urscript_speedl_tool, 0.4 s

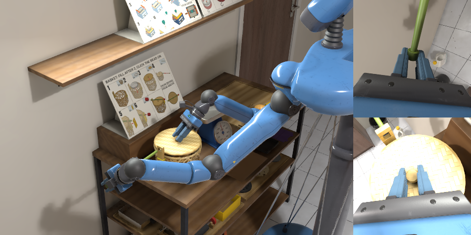R 4 1146 1671, -62 72 -31, -45 0 89, 24. L -266 1146 1340, -54 72 44, 55 70 -46, 20. Base. Camera 2140, 0 53 85, 100 0 0

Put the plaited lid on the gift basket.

speedl(in_tool([-0.015, 0.003, 0.018, -0.01, 0.02, -0.01]), a=5) # right
rq_move(138) # right
speedl(in_tool([0.000, 0.000, 0.000, 0.00, 0.00, 0.00]), a=5) # left
rq_move(227) # left
set_base([0.000, 0.000, 0.000])
